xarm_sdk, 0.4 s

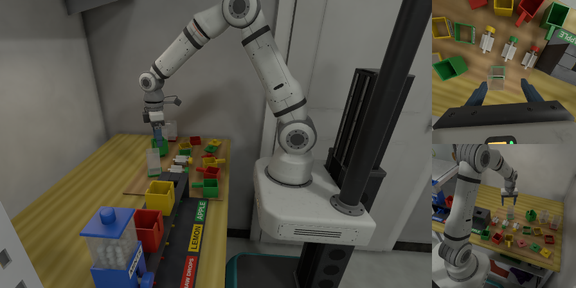R 554 -90 180, -1 1 -100, -44 90 1, 74. Base. Camera 275 688 549, 6 -90 -43, -100 -8 2
arm.set_servo_cartesian([554.5, -90.5, 180.5, 179.5, -0.3, -153.7])
arm.set_gripper_position(571)
base.move(0.0, 0.0, 0.0)

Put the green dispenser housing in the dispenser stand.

arm.set_servo_cartesian([587.4, -188.3, 154.9, 179.7, -0.4, -145.4])
